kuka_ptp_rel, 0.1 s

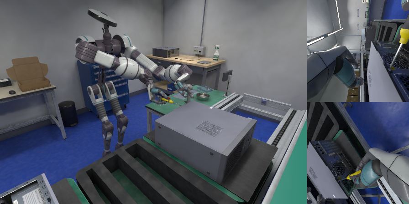R joints 119 26 -120 108 36 -68 -98, 810 -31 1011, 97 20 -13, -6 -35 -94, 7, tips 23 38 153, 25 75 155, 9 56 79. L joints 79 13 -37 64 -96 40 81, 1013 -58 1109, 83 -30 -48, 15 93 -32, 24, tips 21 -27 153, 22 -89 155, 9 -54 93. Torso joints 495. Base. Camera 1519 -888 1496, -63 66 -41, 72 69 -1

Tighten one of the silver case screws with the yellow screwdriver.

R: PTP_REL {A1 -0.04, A2 -0.11, A3 0.03, A4 -0.28, A5 0.08, A6 0.12, A7 -0.12}
R: GRIP(0.0)
L: GRIP(23.7)
